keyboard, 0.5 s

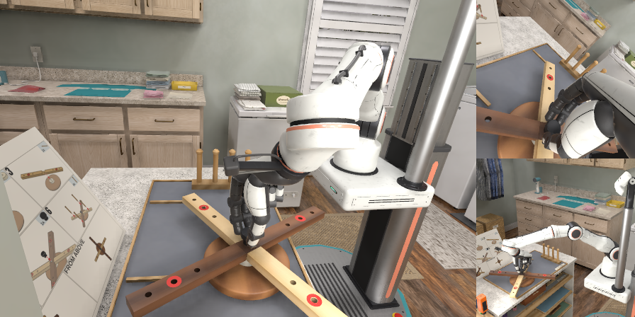R 41 347 462, -1 100 0, -35 -1 94, 22, tips 23 43 176, 35 83 178, 9 88 178, -14 61 79, -32 60 72. Camera 448, 2 39 92, 100 -6 0

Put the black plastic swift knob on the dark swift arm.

> s1 e10 x15
